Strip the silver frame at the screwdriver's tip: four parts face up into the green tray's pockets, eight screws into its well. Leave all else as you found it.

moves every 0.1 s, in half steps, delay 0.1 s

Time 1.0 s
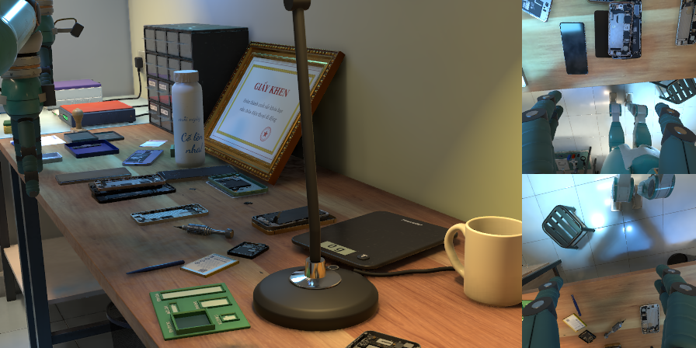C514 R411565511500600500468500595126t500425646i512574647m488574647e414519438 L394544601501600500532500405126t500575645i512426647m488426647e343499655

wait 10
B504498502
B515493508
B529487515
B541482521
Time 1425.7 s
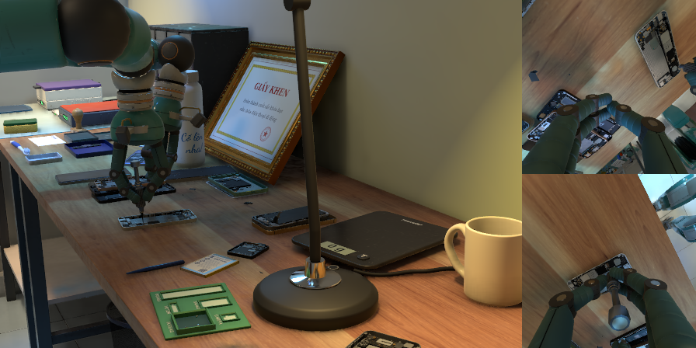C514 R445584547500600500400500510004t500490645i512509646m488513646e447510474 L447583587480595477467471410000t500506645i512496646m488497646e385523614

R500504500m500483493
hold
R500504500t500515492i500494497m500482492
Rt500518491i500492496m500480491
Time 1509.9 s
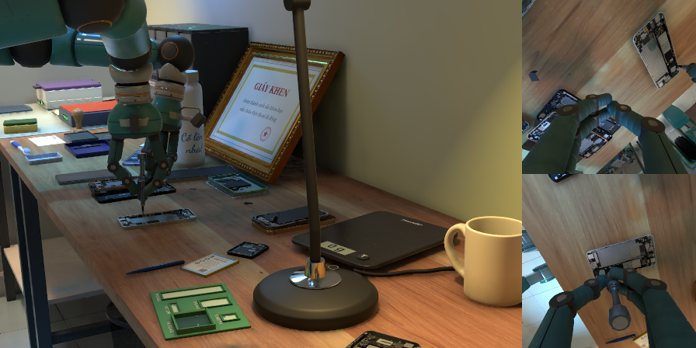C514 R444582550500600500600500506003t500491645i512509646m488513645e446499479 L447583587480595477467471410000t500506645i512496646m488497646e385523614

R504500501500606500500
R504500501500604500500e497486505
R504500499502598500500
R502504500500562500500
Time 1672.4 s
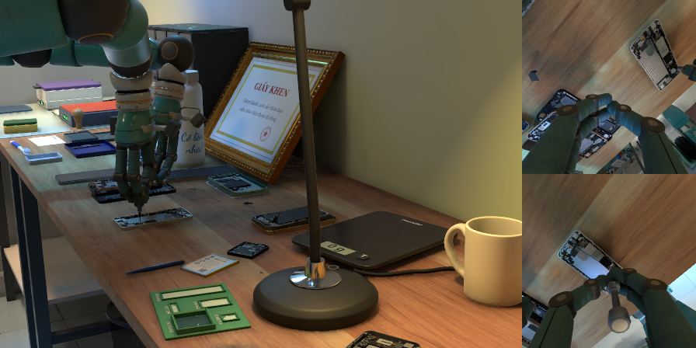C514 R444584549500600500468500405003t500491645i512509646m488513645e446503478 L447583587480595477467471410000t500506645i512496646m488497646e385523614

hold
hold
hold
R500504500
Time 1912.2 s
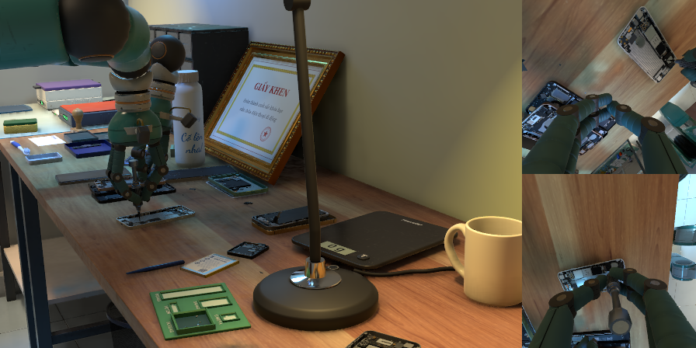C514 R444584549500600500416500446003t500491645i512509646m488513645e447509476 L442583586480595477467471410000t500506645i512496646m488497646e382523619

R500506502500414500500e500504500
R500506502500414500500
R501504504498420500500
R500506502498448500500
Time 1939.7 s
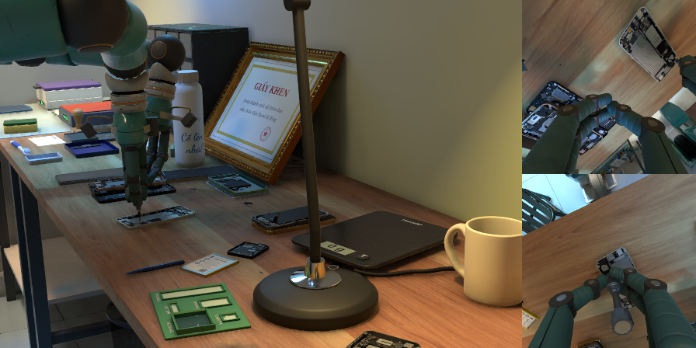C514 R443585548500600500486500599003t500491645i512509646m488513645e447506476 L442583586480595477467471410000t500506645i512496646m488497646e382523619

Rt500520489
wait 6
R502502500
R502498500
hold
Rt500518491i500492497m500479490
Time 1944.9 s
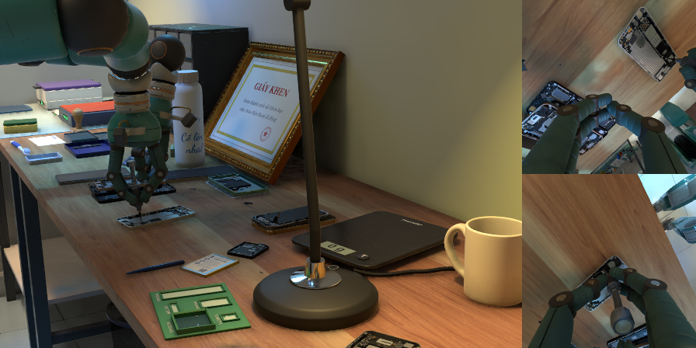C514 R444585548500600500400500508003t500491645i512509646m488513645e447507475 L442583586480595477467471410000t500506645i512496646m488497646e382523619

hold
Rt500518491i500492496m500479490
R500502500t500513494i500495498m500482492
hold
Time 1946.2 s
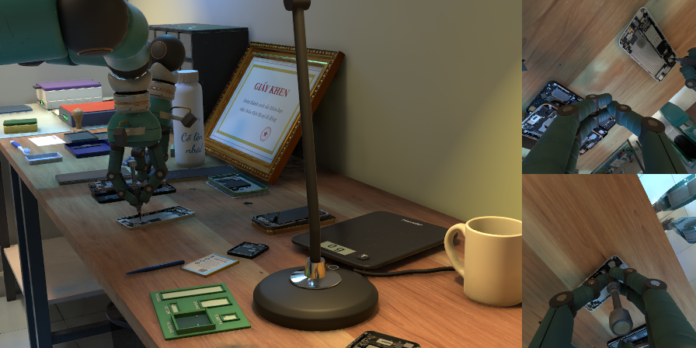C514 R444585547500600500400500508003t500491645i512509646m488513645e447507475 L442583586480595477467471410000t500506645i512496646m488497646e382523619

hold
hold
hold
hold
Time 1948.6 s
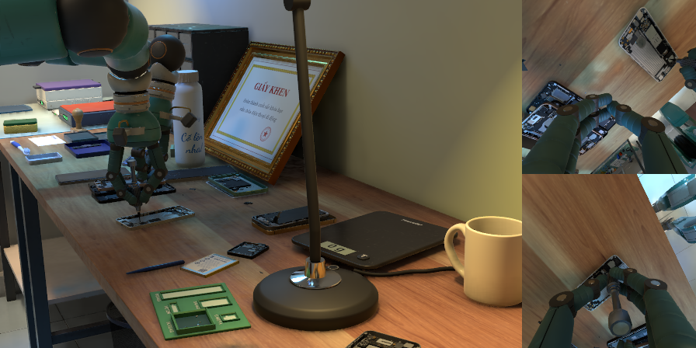C514 R444585548500600500400500508003t500491645i512509646m488513645e447507475 L442583586480595477467471410000t500506645i512496646m488497646e382523619

hold
hold
hold
hold
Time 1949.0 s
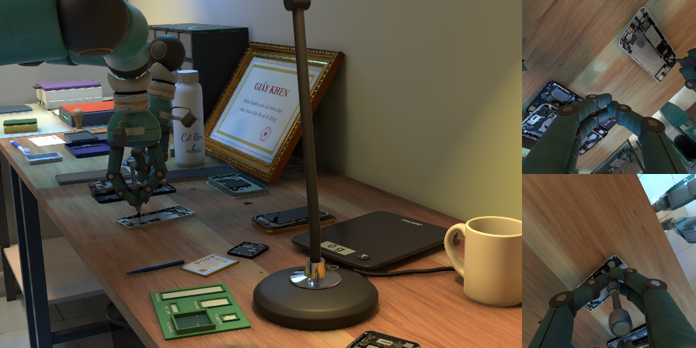C514 R444585547500600500400500508003t500491645i512509646m488513645e447507475 L442583586480595477467471410000t500506645i512496646m488497646e382523619

hold
hold
hold
hold
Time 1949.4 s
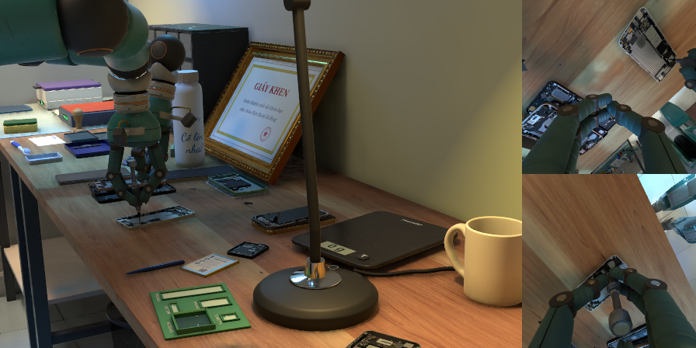C514 R444585548500600500400500508003t500491645i512509646m488513645e447507475 L442583586480595477467471410000t500506645i512496646m488497646e382523619

hold
R500504500498472500500
R502504502498442500500
R502504502500420502500e500502502
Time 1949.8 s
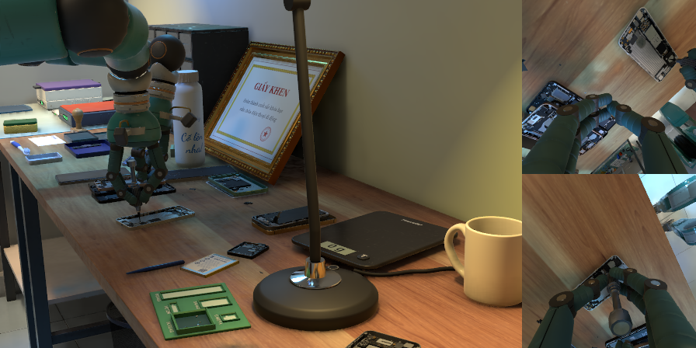C514 R444585548500600500400500494003t500491645i512509646m488513645e447508476 L442583586480595477467471410000t500506645i512496646m488497646e382523619

R502504502500408502500
R500504502500402500500
R501504504500400500500e500504502
R501504504500400500500
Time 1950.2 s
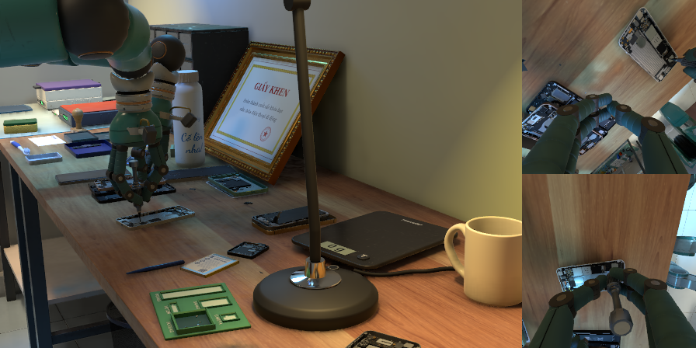C514 R444585548500600500425500434003t500491645i512509646m488513645e447508476 L443583586480595477467471410000t500506645i512496646m488497646e382523619

R499504504500406500500
R498504502500440500500
hold
hold
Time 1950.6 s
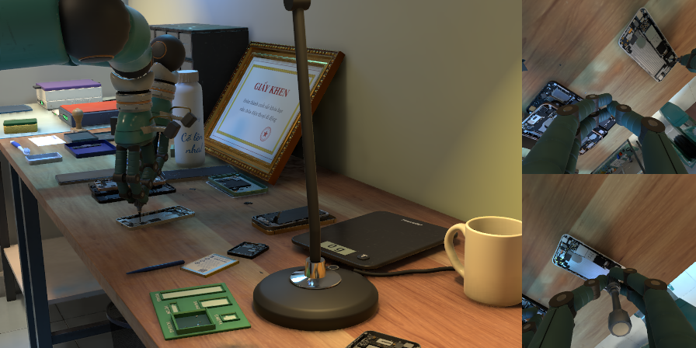C514 R444584549500600500469500405003t500491645i512509646m488513645e447509476 L442583586480595477467471410000t500506645i512496646m488497646e382523619

hold
hold
hold
hold
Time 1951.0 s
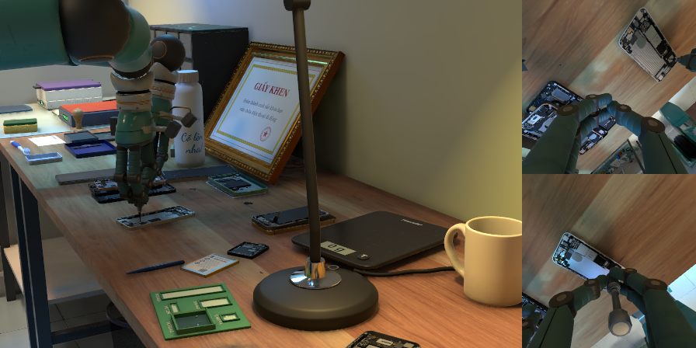C514 R444584549500600500469500405003t500491645i512509646m488513645e447509476 L442583586480595477467471410000t500506645i512496646m488497646e382523619

hold
hold
hold
hold
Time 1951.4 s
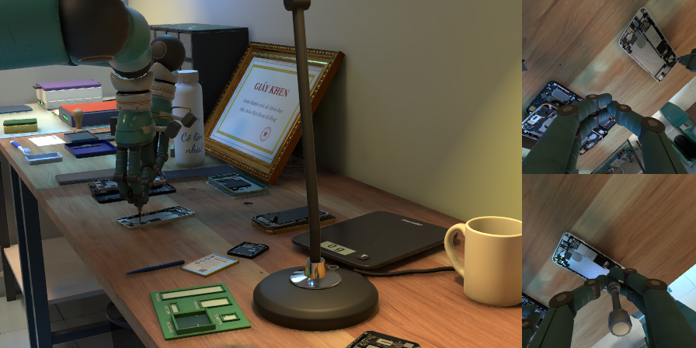C514 R444584549500600500469500405003t500491645i512509646m488513645e447509476 L442583586480595477467471410000t500506645i512496646m488497646e382523619

hold
hold
hold
R500502500
R500500500
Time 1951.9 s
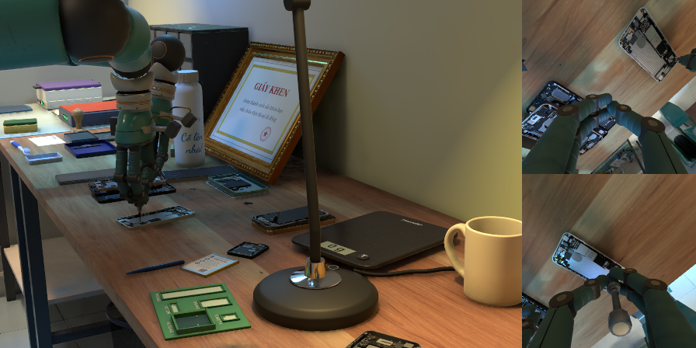C514 R444584549500600500469500405003t500491645i512509646m488513645e447509476 L442583586480595477467471410000t500506645i512496646m488497646e382523619

R500498500
R500496500t500515493i500494498m500481491
R500492500t500514494i500495498m500482492
R500488500
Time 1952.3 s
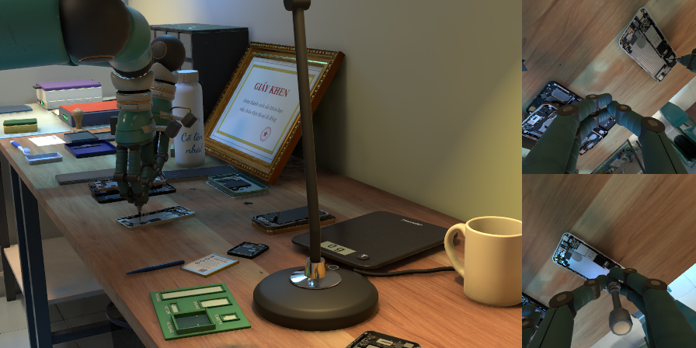C514 R444584549499600500469500405004t500491645i512509646m488513645e447509476 L443583586480595477467471410000t500506645i512496646m488497646e382523619

R500488500500506498500t500514493e498486502
R500492498500540498500e498484500
R500496498500580500500e498490502
R499500496500600502500
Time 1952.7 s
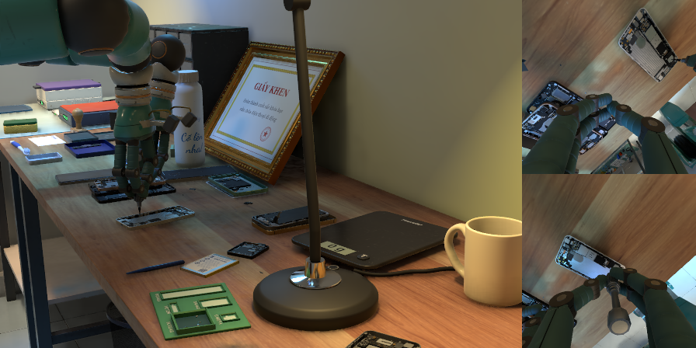C514 R444582549500600500458500409004t500490645i512509646m488513645e447506476 L443583586480595477467471410000t500506645i512496646m488497646e382523619

R499502496500602500500t500517492i500493497m500481491
R499500496500602500500t500519490i500491496m500479490e500496500
R497500496500604500500t500521489i500490496m500477489
R497500496500604500500
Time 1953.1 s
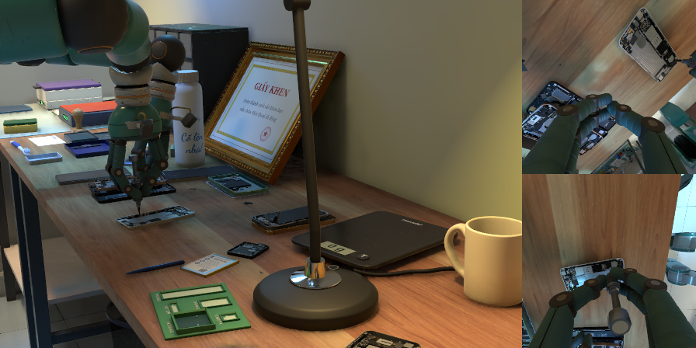C514 R444582548500600500408500462003t500490645i512509646m488513645e447506475 L443583586480595477467471410000t500506645i512496646m488497646e382523619

R498498498500602500500e500494498
R498500500500602500500
R496500501500604500500e498490502
R496500501500604500500
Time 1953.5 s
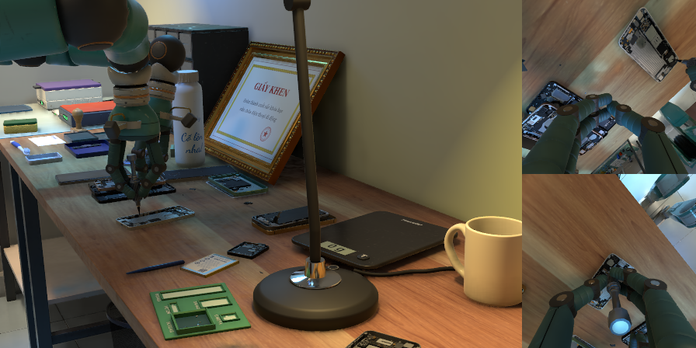C514 R444582547500600499407500536003t500491645i512509646m488513645e447505475 L442583586480595477467471410000t500506645i512496646m488497646e382523619

R496498501502602500500
R496502501500602500500e499494504
R498500502500604500500
R498498502500604500500
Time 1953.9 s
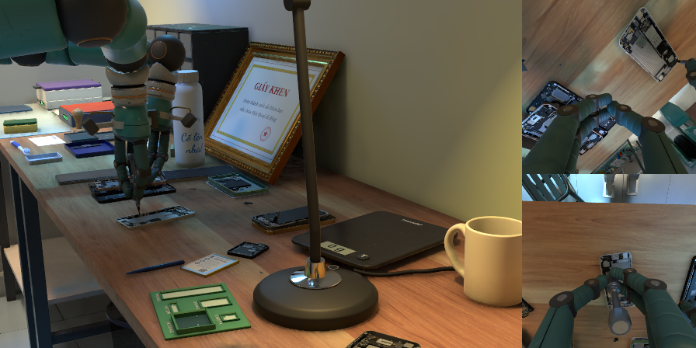C514 R443582548500600499465500594003t500491645i512509646m488513645e447503476 L443583586480595477467471410000t500506645i512496646m488497646e382523619

R498500502500596500500e499492504
R498500502502560500500
R500500502502522500500
R500500498500504500500t500518490i500492496m500479490
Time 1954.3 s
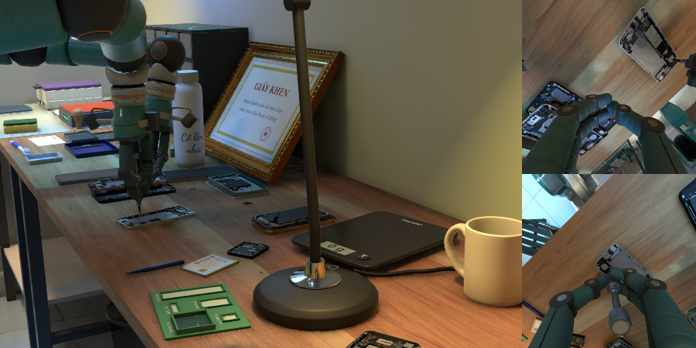C514 R442582548500600500520500598003t500491645i512509646m488513645e446502476 L443583586480595477467471410000t500506645i512496646m488497646e382523619

Rt500514493i500495498m500482492
R500500500
hold
hold
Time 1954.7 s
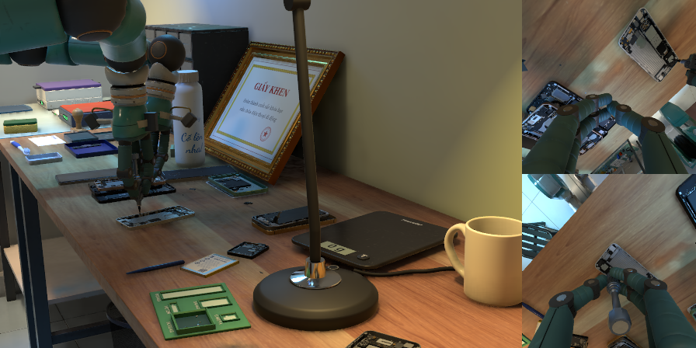C514 R443582548500600500521500598004t500490645i512509646m488513645e446502477 L443583586480595477467471410000t500506645i512496646m488497646e382523619

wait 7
R498500502500544500500
R498500502500588500500
R501498504500604500500t500516493i500494498e499494504
R501498504500604500500t500518491i500492497m500480491
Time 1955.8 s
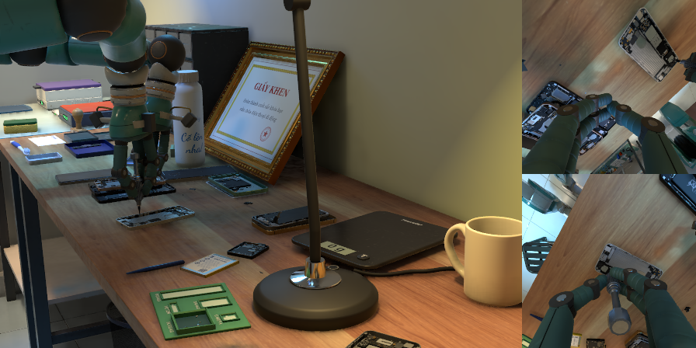C514 R442582548500600500558500582004t500490645i512509646m488513645e446502477 L443583586480595477467471410000t500506645i512496646m488497646e382523619

R501500504500606500500t500520490i500490496m500478490e497490509
R503500504502606500500t500521488i500490495m500478489
R503498504502606500500
R502502502500606500500e499494504
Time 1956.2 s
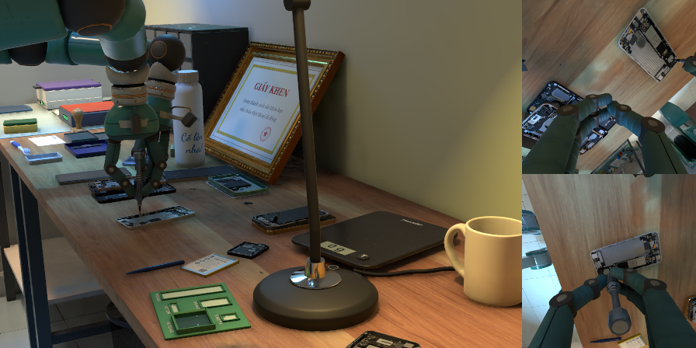C514 R443582549500600500598500518003t500491645i512509646m488513645e446500478 L443583586480595477467471410000t500506645i512496646m488497646e382523619

R504500501500604500500
R504498501500604500500
R504498501500606500500e497488507
R504502499500600500500
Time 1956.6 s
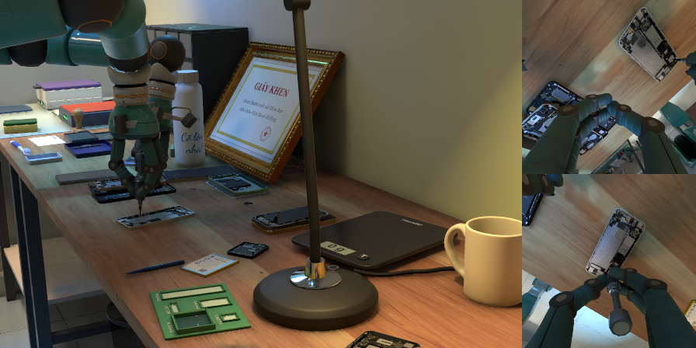C514 R443582550500600500583500444003t500491645i512509646m488513645e445499479 L443583586480595477467471410000t500506645i512496646m488497646e382523619

R502504500500562500500
R500510498500524500500
R500512498t500518491i500492497m500479490
R500510498t500514493i500495498m500482492
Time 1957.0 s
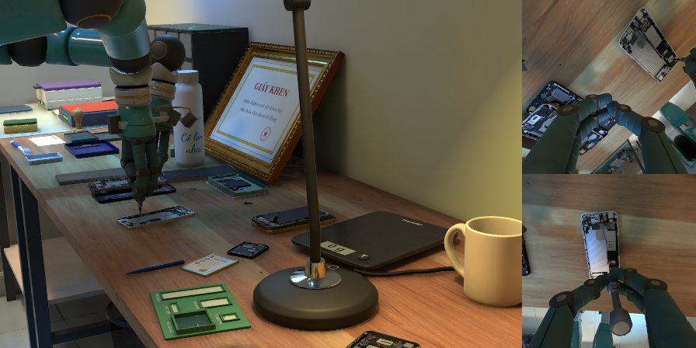C514 R444583549500600500556500417003t500491645i512509646m488513645e445499479 L443583586480595477467471410000t500506645i512496646m488497646e382523619

R500506500
R500506500
R500504500
R500504500
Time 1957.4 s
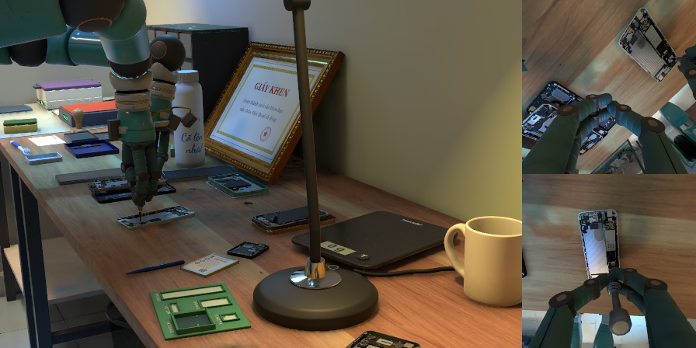C514 R444585549500600500556500417004t500490645i512509646m488513645e446499480 L443583586480595477467471410000t500506645i512496646m488497646e382523619

Rt500516492i500493497m500481491
Rt500519490i500491496m500479490
Rt500521489i500490496m500478489
hold
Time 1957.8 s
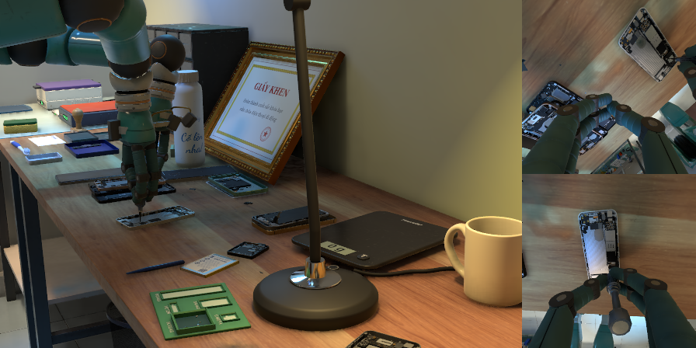C514 R444585549500600500556500417003t500491645i512509646m488513645e446500480 L442583586480595477467471410000t500506645i512496646m488497646e382523619

hold
hold
hold
hold
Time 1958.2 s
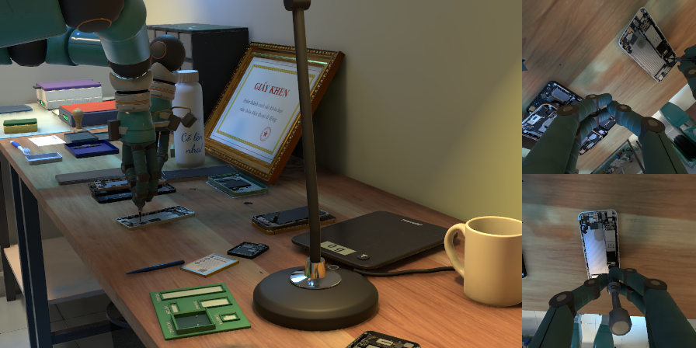C514 R444585549500600500556500417003t500491645i512509646m488513645e446500480 L442583586480595477467471410000t500506645i512496646m488497646e382523619

hold
hold
hold
hold
hold
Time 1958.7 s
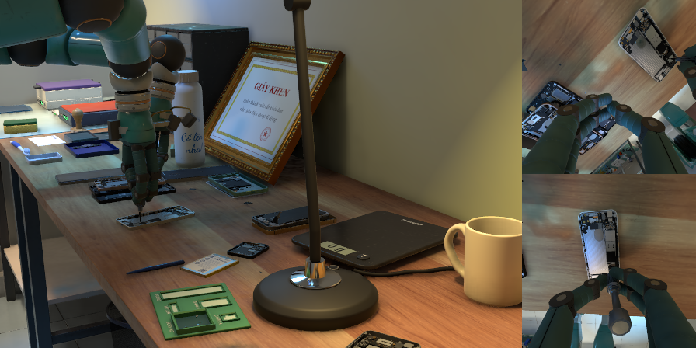C514 R444585549500600500556500417003t500491645i512509646m488513645e446500480 L442583586480595477467471410000t500506645i512496646m488497646e382523619

hold
R498504500500470500500
R496504501500438500500
R496504501500416500500e500504502
R496504501500404500500
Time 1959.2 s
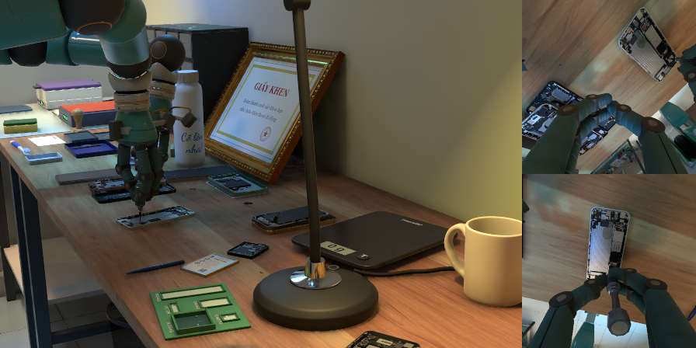C514 R443585549500600500582500443003t500491645i512509646m488513645e446500479 L442583586480595477467471410000t500506645i512496646m488497646e382523619

R496504501500396500500
R496504499498396500500e502508498
R497504496498396500500
R495504497500396500500
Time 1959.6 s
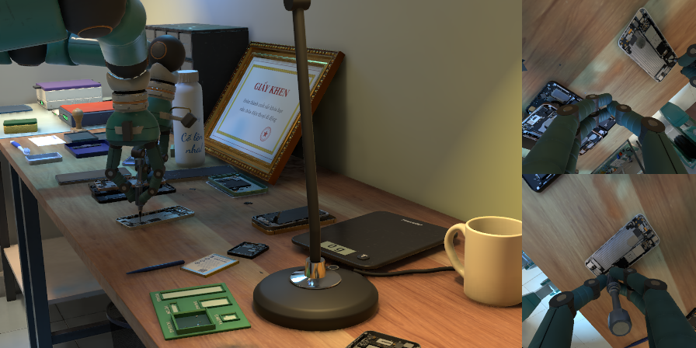C514 R443585549500600500599500515003t500491645i512509646m488513645e446502479 L442583586480595477467471410000t500506645i512496646m488497646e382523619

R497504494500396500500e501504496
R497504494498402500500
R497504496498438500500
R500504498500476502500
